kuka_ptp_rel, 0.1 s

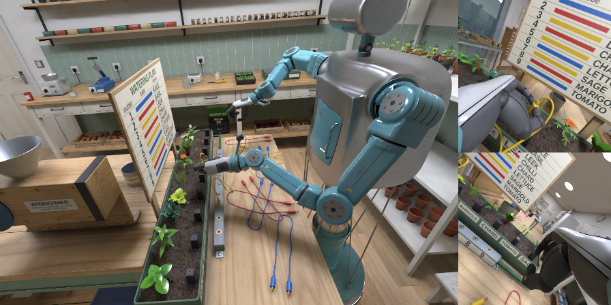R joints 103 84 -126 135 6 -49 89, 445 -332 175, 36 0 -93, 93 0 36, 12, tips 17 28 106, 18 66 108, 6 44 74. L joints 28 11 -41 96 -27 -45 126, 598 26 169, 64 -69 -33, -74 -67 -5, 1, tips 18 -36 105, 19 -57 107, 7 -45 62. Torso joints 381. Base. Camera 479 717 652, 1 -84 -54, -100 3 -7

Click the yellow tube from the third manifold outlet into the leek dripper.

R: GRIP(12.4)
L: PTP_REL {A1 -0.03, A2 -1.23, A3 0.22, A4 -2.09, A5 -0.77, A6 0.97, A7 0.90}
L: SET_thumb({thumb_x -0.4, thumb_y -1.5, thumb_z -1.2})
L: SET_index({index_x -0.1, index_y 1.0, index_z -0.1})
